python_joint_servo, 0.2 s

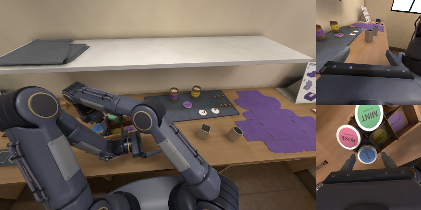R joints -47 73 18 37 -29 89 91, 434 259 121, 0 -1 -100, -51 -86 0, 79. L joints -10 37 -9 140 101 67 2, 317 -35 104, 16 -98 -14, -99 -16 0, 110. Torso joints 421. Base. Head -8 46. Camera 52 -9 636, 68 -9 -73, -13 -99 0
right.servo_j([-0.828, 1.266, 0.315, 0.651, -0.500, 1.560, 1.586])
right.gripper.move(0.079)
left.servo_j([-0.169, 0.646, -0.157, 2.441, 1.757, 1.163, 0.028])
left.gripper.move(0.110)
torso.move(0.421)
base.move(0.000, 0.000, 0.000)
head.move(-0.133, 0.811)

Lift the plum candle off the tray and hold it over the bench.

right.servo_j([-0.784, 1.185, 0.289, 0.753, -0.505, 1.550, 1.603])
head.move(-0.131, 0.811)
